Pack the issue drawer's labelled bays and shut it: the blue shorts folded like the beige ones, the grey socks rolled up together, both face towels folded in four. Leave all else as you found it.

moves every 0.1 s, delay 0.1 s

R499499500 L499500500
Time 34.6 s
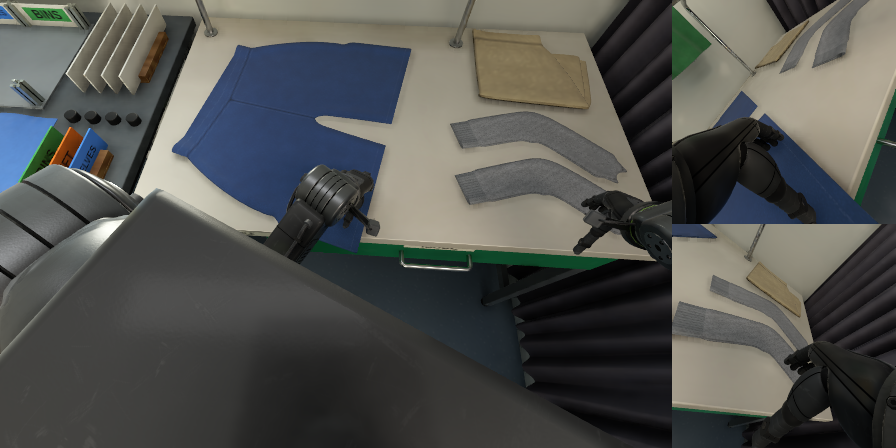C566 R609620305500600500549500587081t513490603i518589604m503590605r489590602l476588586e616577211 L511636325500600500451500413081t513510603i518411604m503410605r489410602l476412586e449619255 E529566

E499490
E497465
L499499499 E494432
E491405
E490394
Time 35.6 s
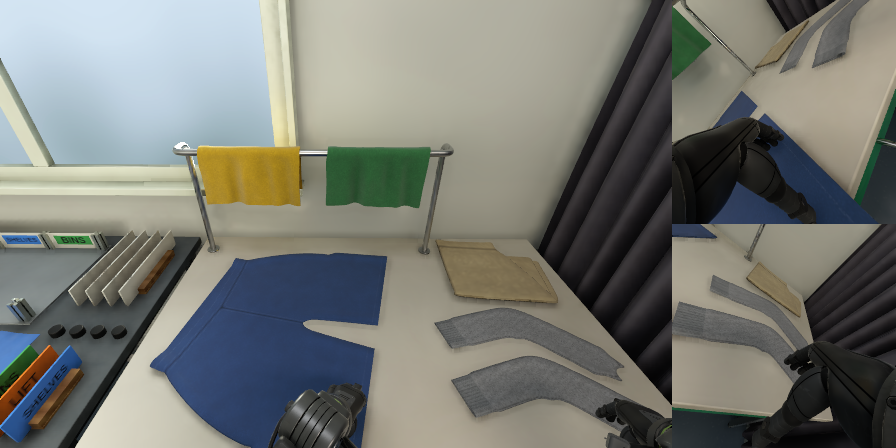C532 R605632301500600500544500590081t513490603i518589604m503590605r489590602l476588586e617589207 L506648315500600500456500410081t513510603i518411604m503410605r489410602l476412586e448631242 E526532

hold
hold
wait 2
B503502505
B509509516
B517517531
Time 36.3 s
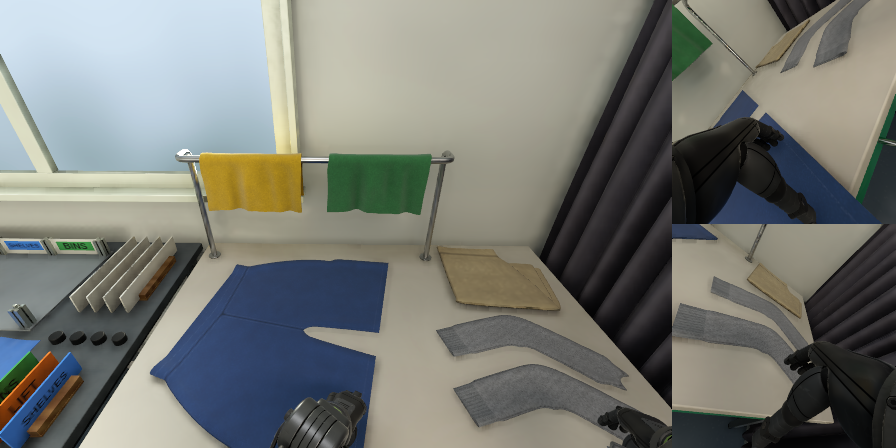C532 R605632301500600500544500590081t513490603i518589604m503590605r489590602l476588586e617589207 L506648316500600500456500410081t513510603i518411604m503410605r489410602l476412586e448631243 E526532

R497500503 B525525546
B531532558
B535537565
B537538569
B536538569
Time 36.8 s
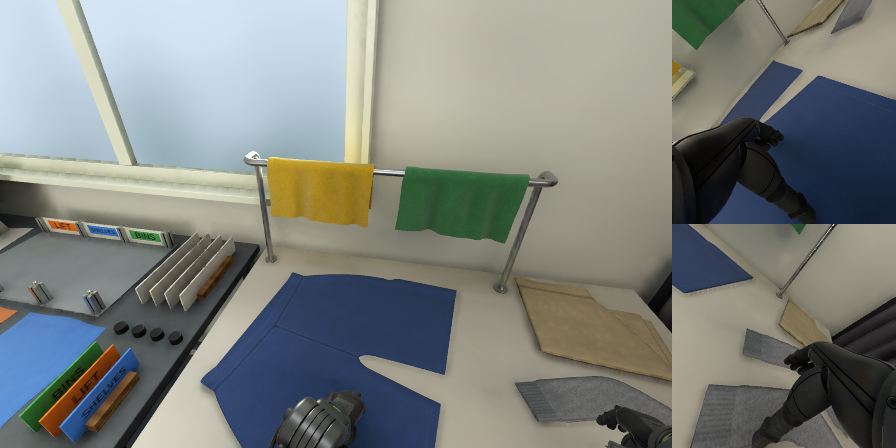C532 R605632301500600500544500590081t513490603i518589604m503590605r489590602l476588586e617590201 L505649315500600500456500410081t513510603i518411604m503410605r489410602l476412586e449631241 E526532

B534535564
L499499498 B529530555
B523523543
B515515528
B507507512
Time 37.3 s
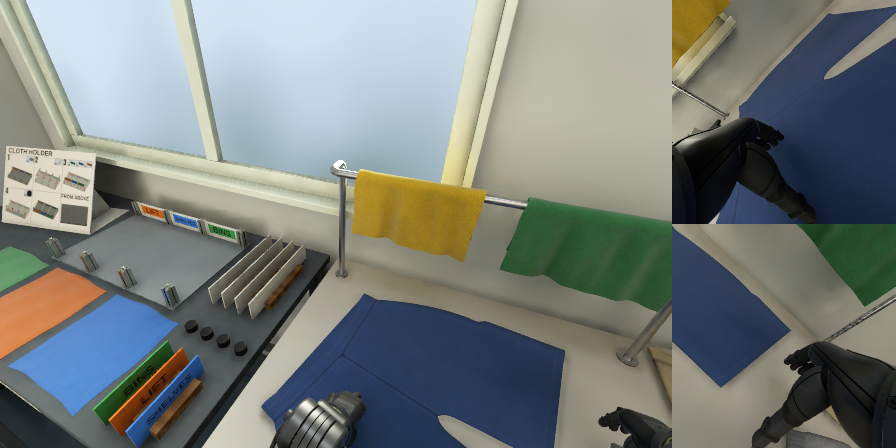C532 R605632300500600500544500590081t513490603i518589604m503590605r489590602l476588586e618589203 L506649314500600500456500410081t513510603i518411604m503410605r489410602l476412586e449631240 E526532

hold
hold
hold
hold
hold
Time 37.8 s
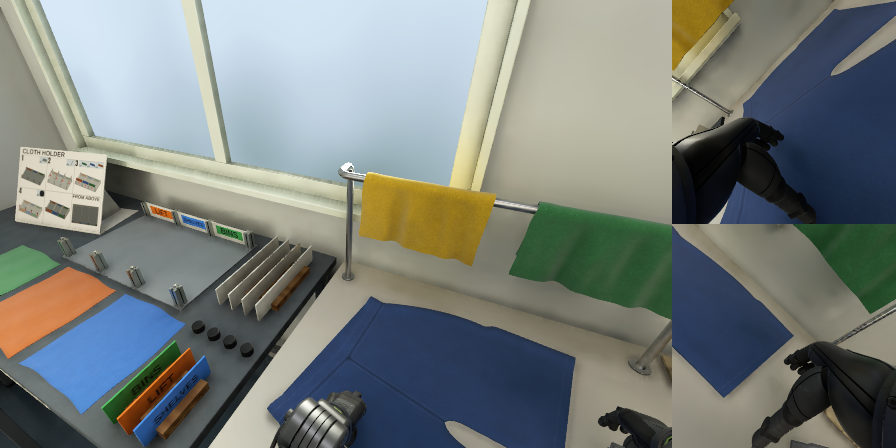C532 R605632301500600500544500590081t513490603i518589604m503590605r489590602l476588586e617589207 L506649315500600500456500410081t513510603i518411604m503410605r489410602l476412586e448631243 E526532

hold
hold
E498501
E483514
E456536
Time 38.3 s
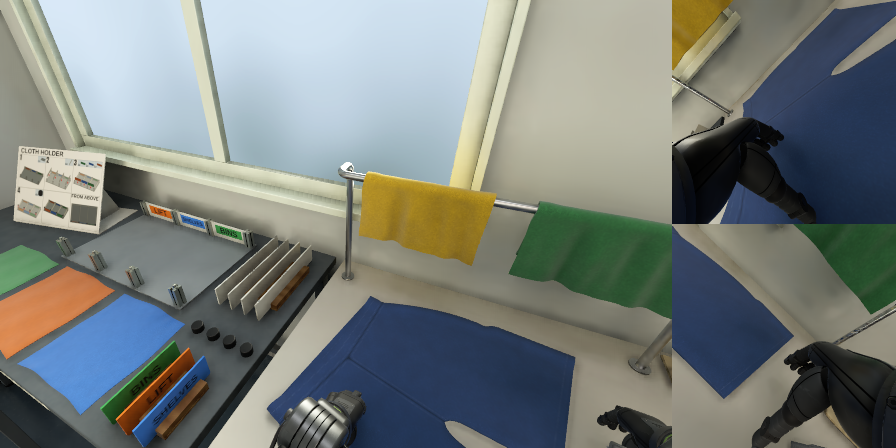C532 R605632301500600500543500590081t513490603i518589604m503590605r489590602l476588586e617589208 L505649315500600500457500410081t513510603i518411604m503410605r489410602l476412586e448631242 E526532

E427560
E411573
E417568
E443547
hold
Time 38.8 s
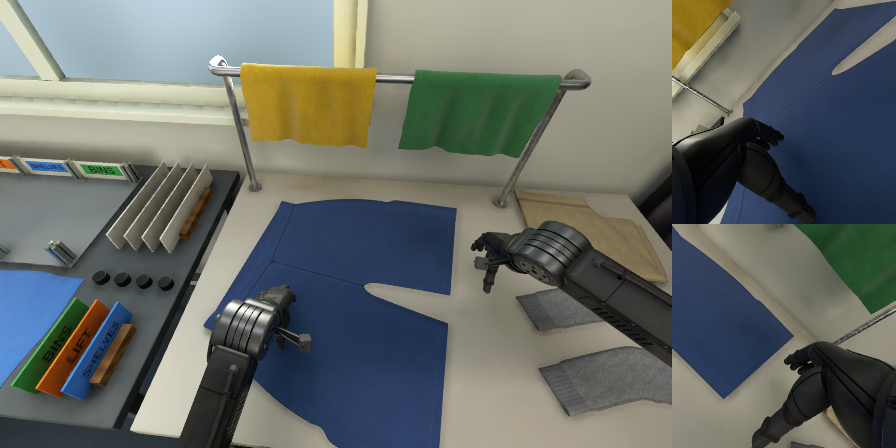C550 R569625339500600500507500600081t513490603i518589604m503590605r489590602l476588586e615582257 L472641315500600500493500400081t513510603i518411604m503410605r489410602l476412586e446624226 E504550

hold
hold
hold
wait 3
Le513500498
Le527498495
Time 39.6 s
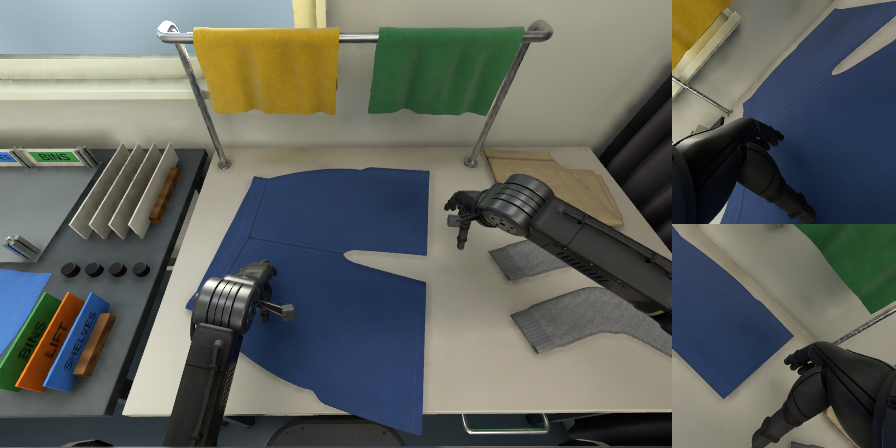C553 R562624345500600500500500600081t513490603i518589604m503590605r489590602l476588586e613581266 L466640314500600500500500400081t513510603i518411604m503410605r489410602l476412586e446623224 E500553

Le538496493
Le534495495
hold
hold
hold
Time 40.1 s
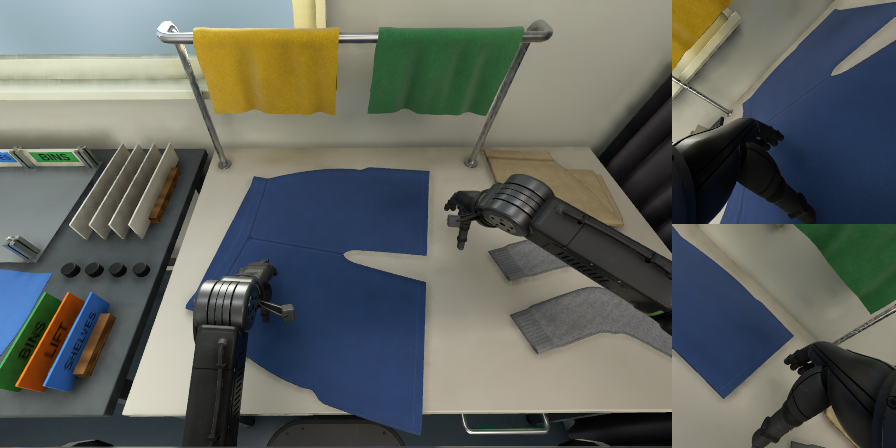C553 R562624345500600500500500600081t513490603i518589604m503590605r489590602l476588586e613581266 L466640314500600500500500400081t513510603i518411604m503410605r489410602l476412586e457622221 E500553

hold
hold
hold
B507500500
B517500500
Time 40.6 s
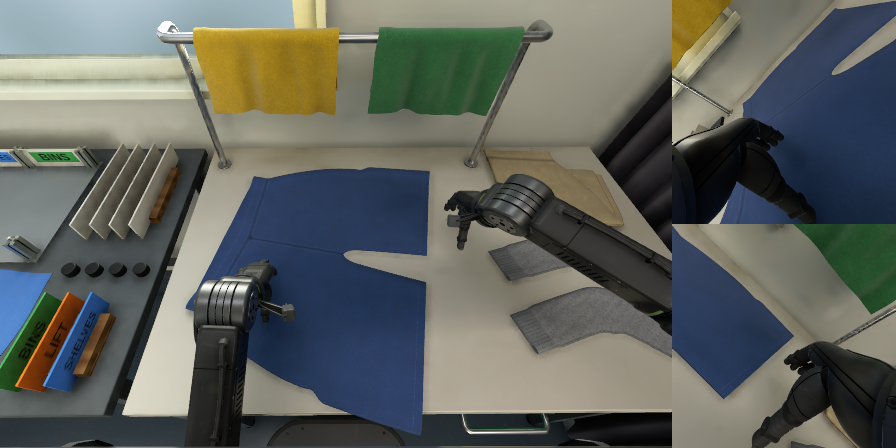C553 R562624345500600500500500600081t513490603i518589604m503590605r489590602l476588586e613581266 L466640315500600500500500400081t513510603i518411604m503410605r489410602l476412586e458621221 E500553

B522501500
B517501500
hold
hold
hold
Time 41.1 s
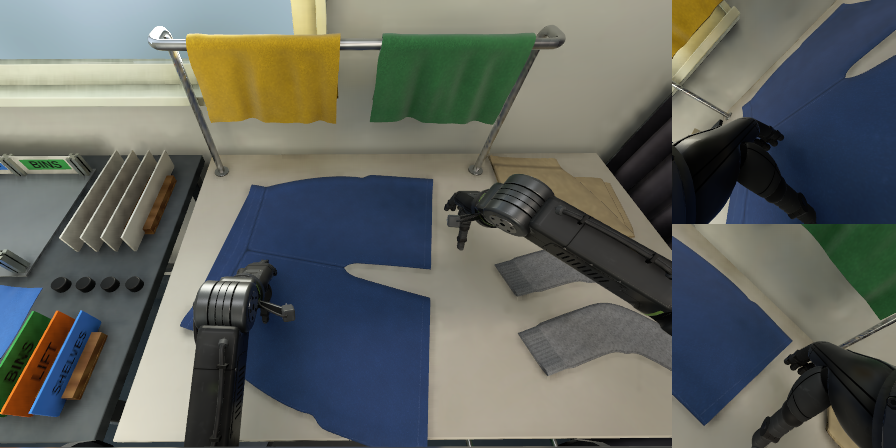C553 R562624344500600499500501600081t513490603i518589604m503590605r489590602l476588586e613581264 L466641313500600499500499400081t513510603i518411604m503410605r489410602l476412586e458621219 E500553

hold
hold
hold
hold
hold
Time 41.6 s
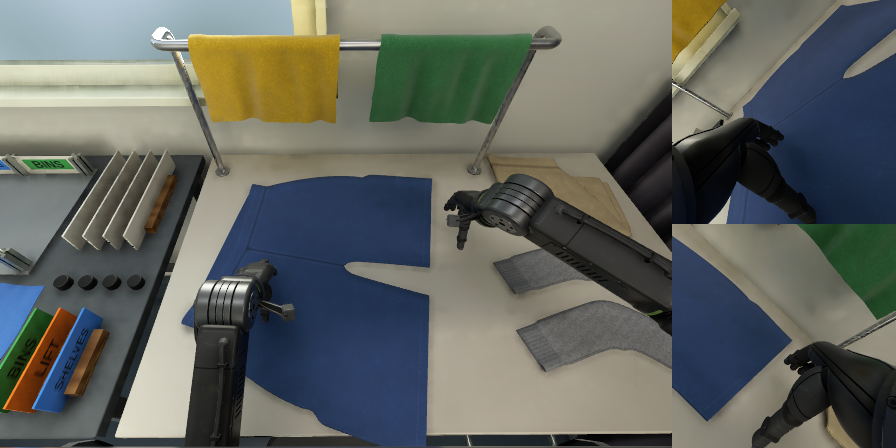C553 R561624345500600500500500600081t513490603i518589604m503590605r489590602l476588586e613581265 L466641314500600500500500400081t513510603i518411604m503410605r489410602l476412586e458621221 E500553

hold
hold
hold
R499499502501508500500t500505501i500495501m500495500r500495500l500497502 L499497501505500500500t500495501i500505501m500505500r500505500l500503502e490501496
R499499504502515499500t500510501i500490501m500489500r500489500l500492504 L498493503510499500500t500490501i500510501m500511500r500511500l500508504e480501493
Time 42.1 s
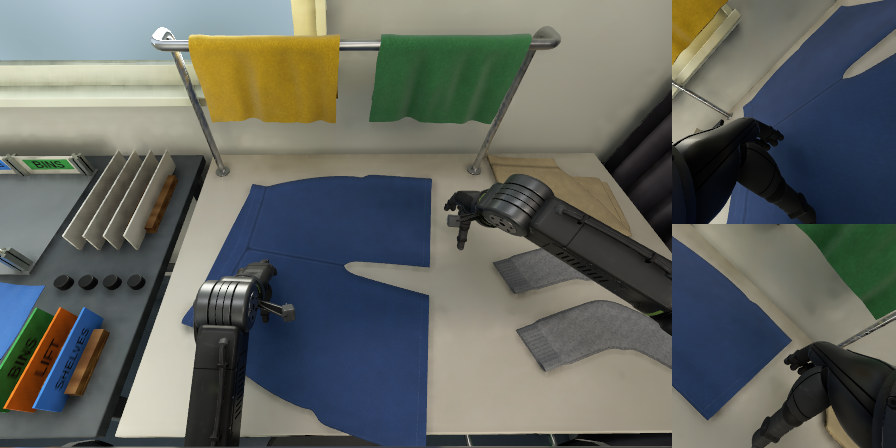C553 R562624345500600500501500600081t513490603i518589604m503589605r489590602l476588586e613581266 L466640314500600500500500400081t513510603i518411604m503411605r489410602l476412586e458621221 E500553

R499500507503520499500t500511501i500487501m500488500r500488500l500491504 L497492506513499500500t500489501i500513501m500512500r500512500l500509504e471501492
R498500509503521499500t500512500i500489500m500488500r500488500l501491504e486509514 L496491509513499500500t500488500i500511500m500512500r500512500l501509504e468501496
R497501511503519499500t500504500i500499500m500499500r500495500l501495502e488502518 L495492512513500500500t500495500i500501500m500501500r500505500l501505502e467501501
R497501512502517499500t500515500i500494500m500496500r500496500l500495501e491492522 L494492515512500499500t500484500i500507500m500504500r500505500l500505501e468501506
R496501513502514499500t500503500i500497500m500497500r500498500e493485524 L493493517510500499500t500497500i500503500m500503500e468501512
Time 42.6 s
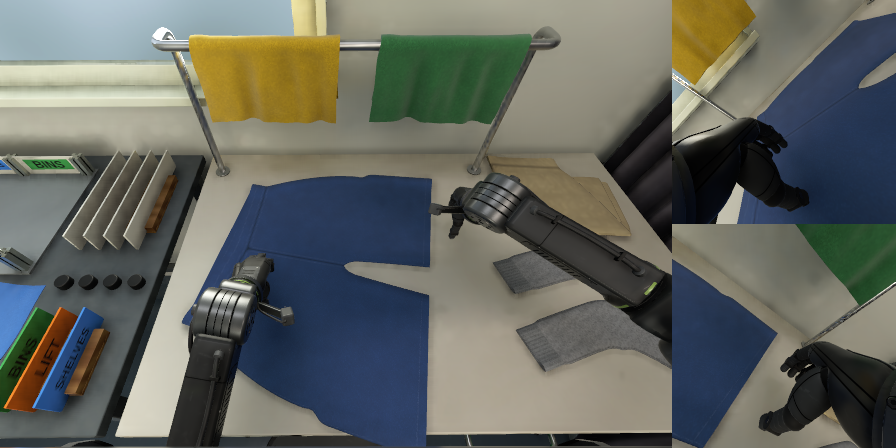C553 R561624349501600503527497596059t513504605i518575606m503576605r490574602l477576591e609584270 L465637319499599517501517401058t513495605i518425606m503424605r490426602l477424591e448622220 E500553

R496501514502511499500t500511500i500495500e494482524 L492494518508500499500t500489500i500506500r500502500e469500517
R497501515501508499500t500496500i500500499m500498500l500499500e493485521 L492495520t500504500i500499500m500502500l500501500e469500523
R496501516501504500500i500501500e492489518 L490495522e470499528
R494501518l499504499e491492517 L487495526l499496499e475499532
R493502520501499500500e489495516 L484496531500501500500
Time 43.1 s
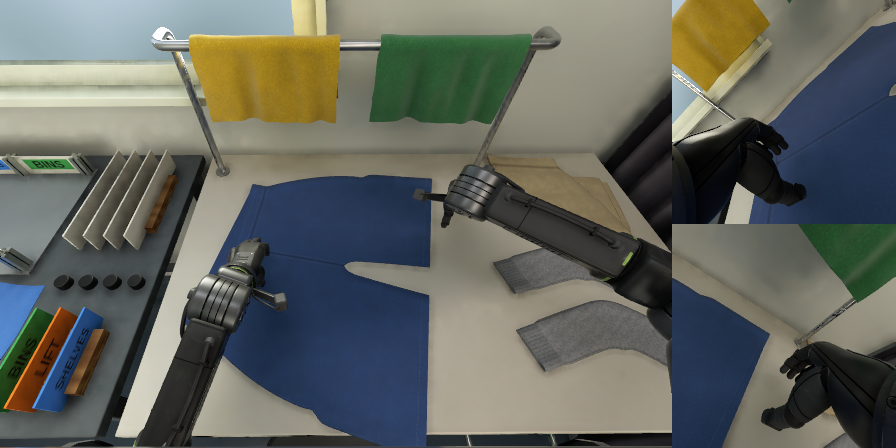C553 R560625355502600504539495592051t513508605i518572605m503572605r490572602l478568593e606578279 L462635327500597525501525403050t513491605i518429606m503428605r490428602l478432593e435622227 E500553

R491502522501497500500 L480496536499502500500
R489503524500495500500l500500499 L477496540499503500500l500500499
R487504525500494500500l500500499 L475495544499503500500l500500499
R487504526500494500500l500500499 L475496546498503500500
R487505527501494500500l499504499 L476496548497503500500l499496499
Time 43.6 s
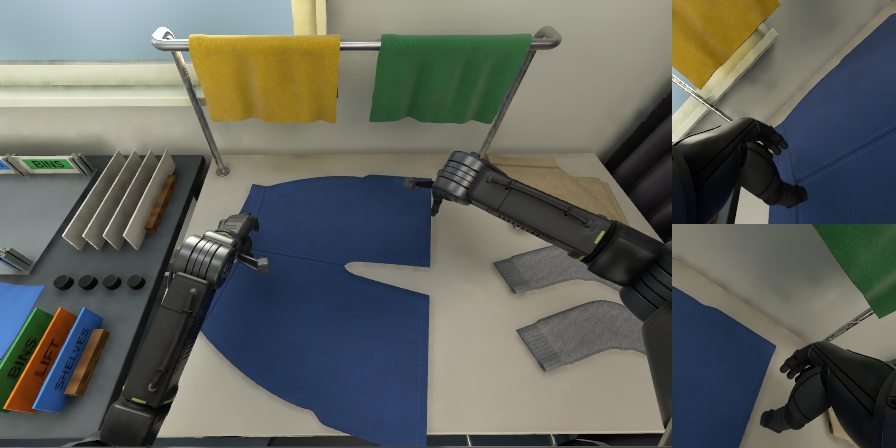C553 R556627365502600504534495594053t513507605i518572606m503572605r490572602l478570593e601578285 L453634344501597523498523403052t513492605i518428606m503428605r490428602l478430593e427621242 E500553

R489505528501493500500 L478496548497504500500
R491506528501493500500 L482497547497504500500
R494507528501493500500l500500499 L487497546497504500500l500500499
R497509528500493500500l500500499 L493499544496505500500l500500499
R500511529500494500500 L498502542495505501500
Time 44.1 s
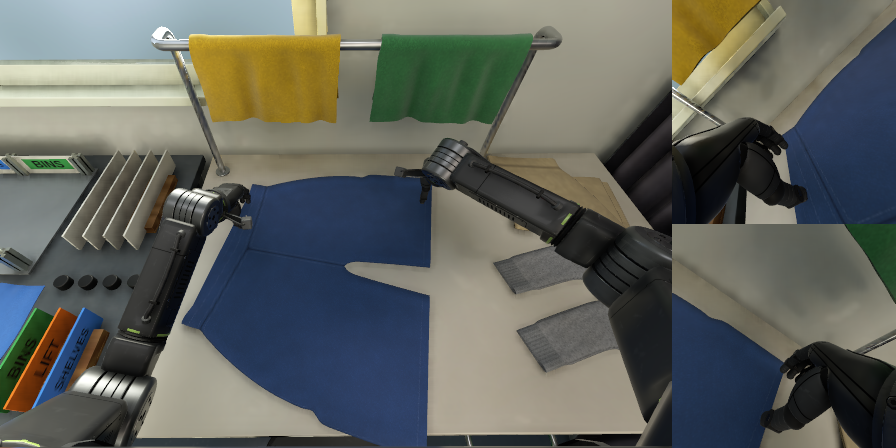C553 R552630377501600504525495597053t513507605i518572606m503572605r490572602l477571593e593579291 L446633363502598518492518402052t513492605i518428606m503428605r490428602l477429593e423615261 E500553

R503514531499494500500l500499500 L503507542493506501500l500501500
R505518533498494500500l499504499 L506512543491506501500l499496499
R508521535497493501500 L510516544489507502500
R509521534497493501500 L512517541489507502500
R507515523l500500499 L510513528492505502500l500500499
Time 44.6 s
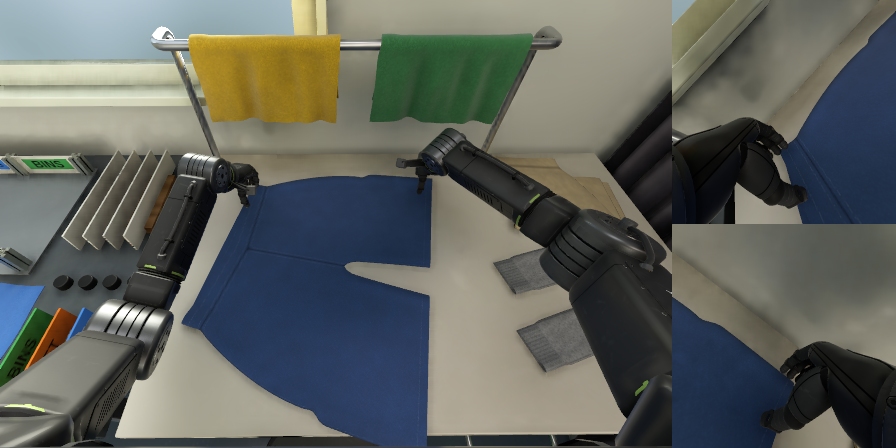C553 R554637391500600501516499599053t513507605i518572606m503572605r490572602l477572593e581578298 L447638381501600505484505401052t513492605i518428606m503428605r490428602l477428593e428605281 E500553

R504507511l500500499 L506506514l500500499
Rl500500499 Ll501500500
Rl499504499 Ll499496499
hold
Ll500500499
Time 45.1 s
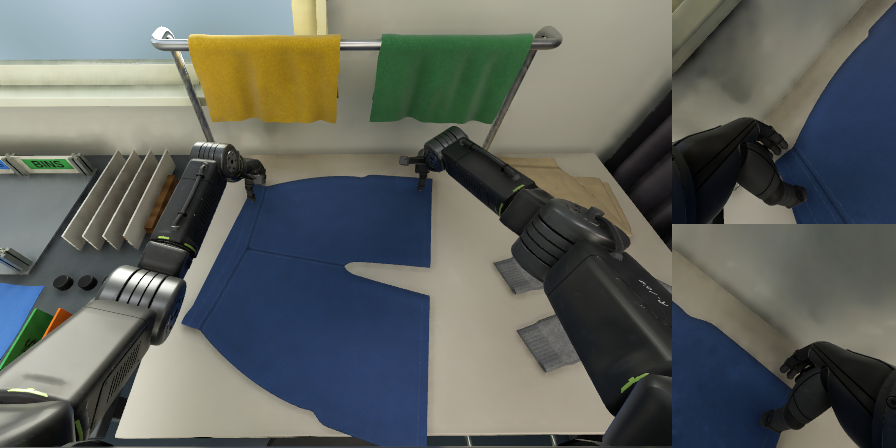C553 R555640395500600500513500599053t513507605i518572606m503572605r490572602l477570593e573578302 L449640387500600500480500402052t513492605i518428606m503428605r490428602l477428593e432597290 E500553

Rl500500499 Ll500500499
Ll500500499
R500498497 L501498498l499496499
Rl499504499
hold
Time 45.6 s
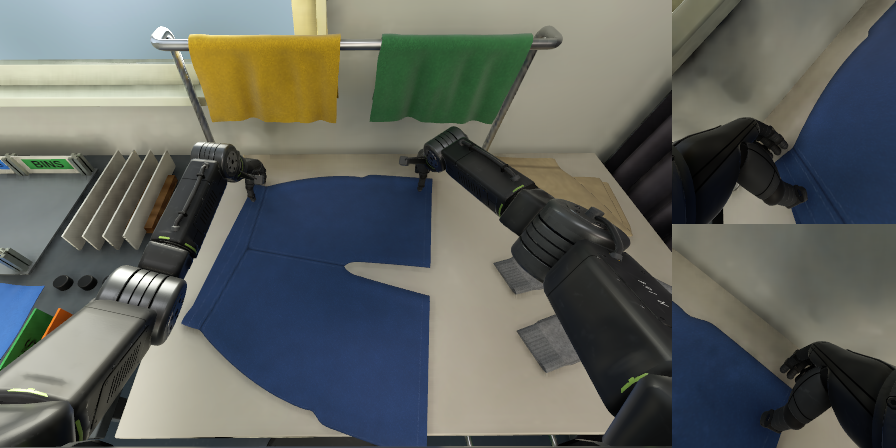C553 R555640395500600500513500599053t513507605i518572606m503572605r490572602l478568593e573578301 L449640387500600500480500402052t513492605i518428606m503428605r490428602l478430593e433597290 E500553

hold
R499503497l500500499 L500503498l500500499
R499506496 L499507497
R499509496 L499509497l500500499
R500509496l499505498 L499509497l499496499
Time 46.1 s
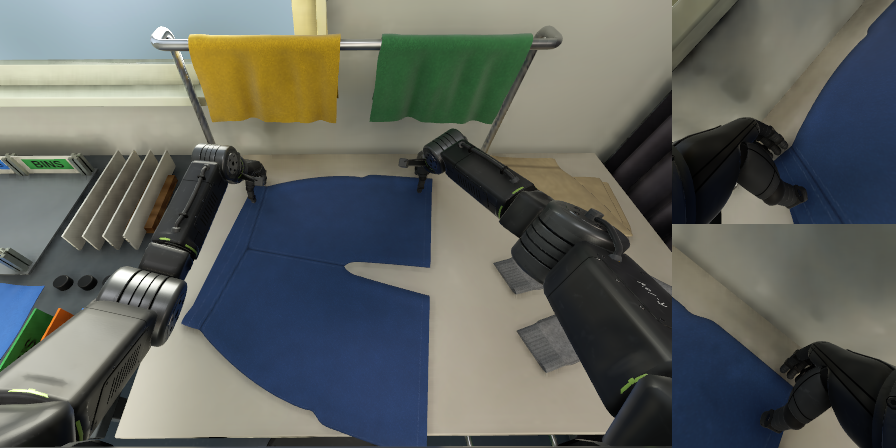C553 R555642395500600500513500599053t513507605i518572606m503572605r490572602l478568593e573578301 L449642386500600500480500402052t513492605i518428606m503428605r490428602l478431593e433598290 E500553

R500506497 L500507498
hold
Ll500500499
Rl500499500
Rl499503499
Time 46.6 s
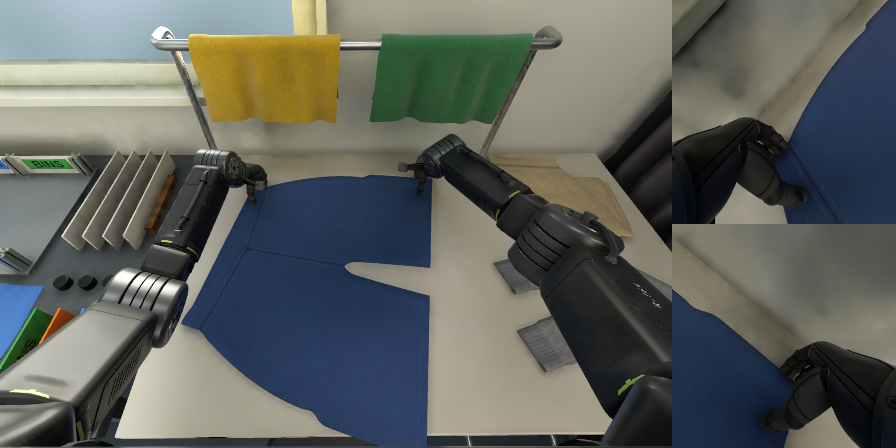C553 R555644394500600500513500599053t513507605i518572606m503572605r490572602l478570593e572579301 L449644386500600500480500402052t513492605i518428606m503428605r490428602l478430593e433598289 E500553

Ll499495498
R500500498 L500500498
R500502498 L500502498
hold
R499501498 L500501499l500501500
L500500499l499497499
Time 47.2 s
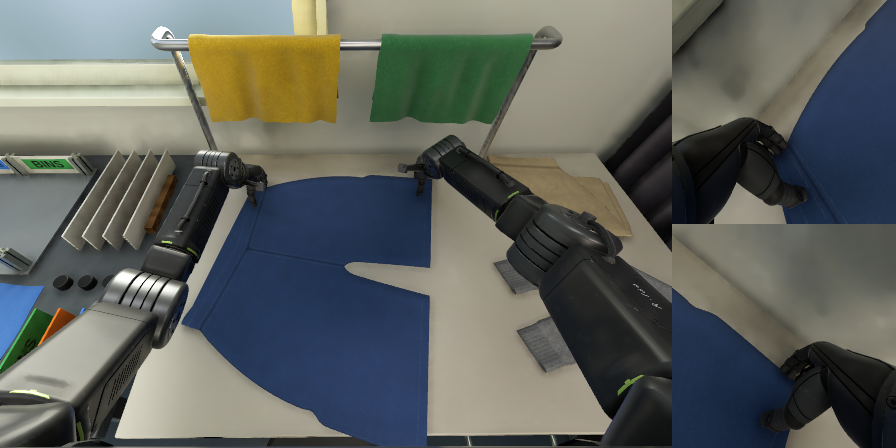C553 R555644394500600500513500599053t513507605i518572606m503572605r490572602l477570593e571579301 L449645386500600500480500402052t513492605i518428606m503428605r490428602l478429593e433598289 E500553

Rl500499500
R500499498l500503499
hold
hold
R500501498 L500501499
R500502498 L500502499t500501499l500501500
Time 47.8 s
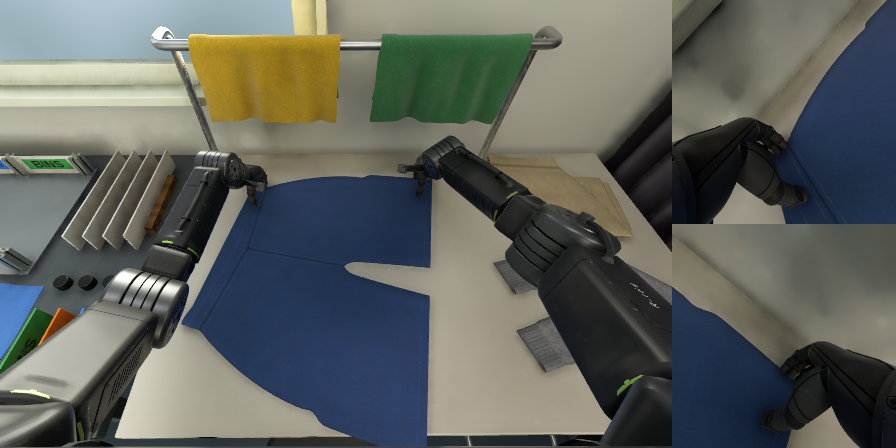C553 R555645394500600500513500599053t513507605i518572606m503572605r490572602l478570593e571580301 L449645386500600500480500402052t513492605i518428606m503428605r490428602l477430593e433598289 E500553

Rl499504499 Ll499497499
Rt500503500i500499500m500499500r500495500l499501499
Rt500507500i500497500m500498500l499498499
Rt501511499i500495499m500497499r500495500
Rt501509499m500496499r500497500l499498499 Li500500499
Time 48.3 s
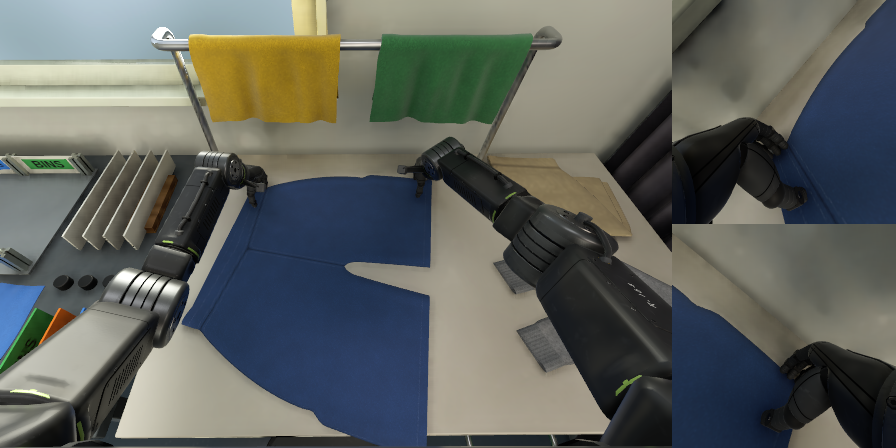C553 R555645394500600500513500599050t512509605i518571606m503571605r490569602l477570593e571580301 L449645386500600500480500402052t513493604i518428606m503428605r490428602l477430593e433598290 E500553

Rt500506499i500496500m500496500r500496500l500497499
Ri500497500m500496500r500495500l500495500
Rt500501500r500495500l500495500 Lt500500501
Rm500497500r500496500 Li500500501
Rt500499500r500497500l500498500
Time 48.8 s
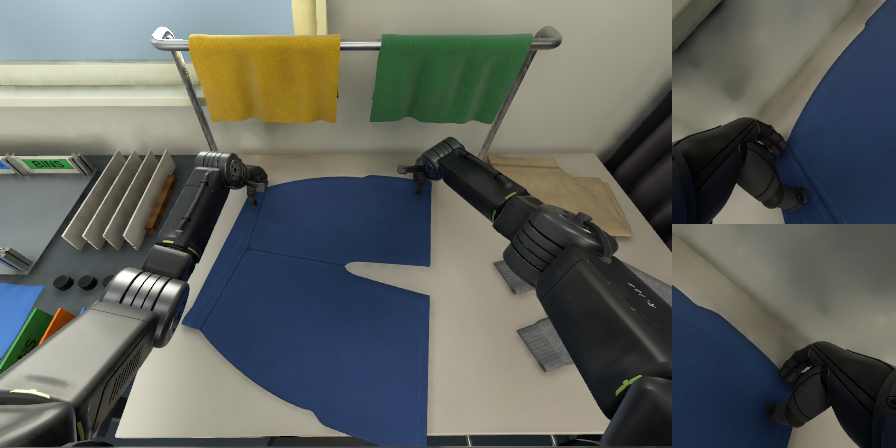C553 R555645394500600500513500599037t513516604i518565605m503566605r490562602l477563592e571580301 L449645386500600500480500402052t513493604i518428605m503429605r490428602l477430593e433598290 E500553

Rl500498500
Rt500503500i500497500m500498500 Lt500497500i500503500m500503500r500503500l500498499
R500501499t501514497i500492499m500495499r500499500 L500502498t500496500i500504500m500505500r500505500l500500499
R500502499t502525493i500486497m500492498 L500503498r500505500l500499499
Rt503529489i500484496m500490498r500498500l500498500 Lt500496500i500504500m500505500r500505500l499498499
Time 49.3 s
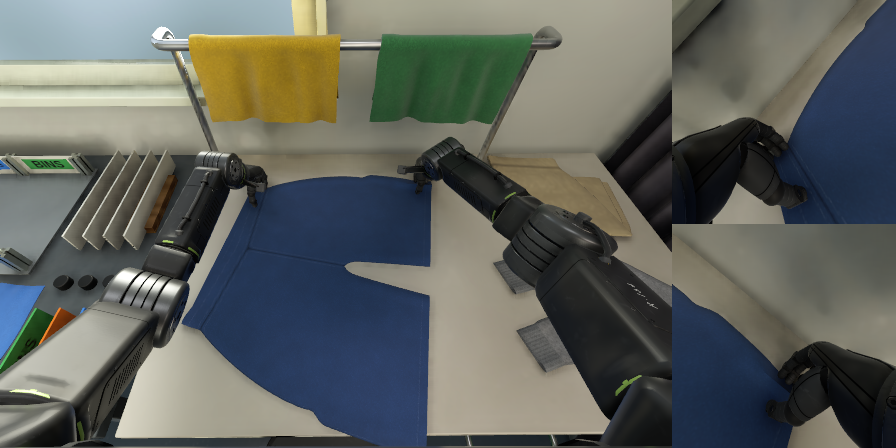C553 R555646394500600500513500599025t513523603i518560604m504561604r490559602l477561592e570580301 L449645386500600500480500402048t513492605i518431606m503432605r490431602l478432593e433598290 E500553

Rt502523491i499487497m500491499r500496500l500496500 Lt500496500i500505500m500505500r500505500l499497498
Rt501513495i499491498m500493499r500494500l500494500 Lt500496500i500505500m500505500r500505500l499497498
R499500498t501511496i499490497m500494499r500494500l500494500 L499502498t500496500i500505500m500505500r500505500l499493498
R499500497t501512495i500488497m500494499r500494500l500494500 L499502497t500495500i500506500m500505501r500505500
R500500496t501513494i500487496m500494499 Lt500495500i500506500m500505500r500505500
